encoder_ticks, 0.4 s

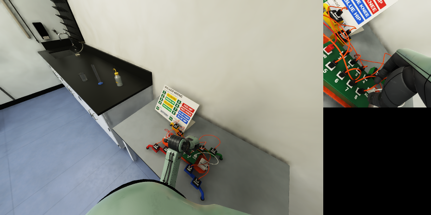R joints 42 -2 132 -28 -97 6, 320 -341 155, -26 -14 -95, 43 -90 1, 13, tips 19 34 149, 20 79 150, 8 53 88, -14 48 80. Torso joints 685. Base. Head -24 44. Camera 105 -33 869, 66 -29 -69, -40 -92 0
2521,2021,3546,1733,949,2117,13,19,34,149,20,79,150,8,53,88,-14,48,80,685,0,0,2048,1777,2548

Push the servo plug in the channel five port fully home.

2429,2090,3525,1712,874,2191,12,19,35,148,20,78,150,8,53,89,-14,48,80,685,0,0,2048,1778,2548
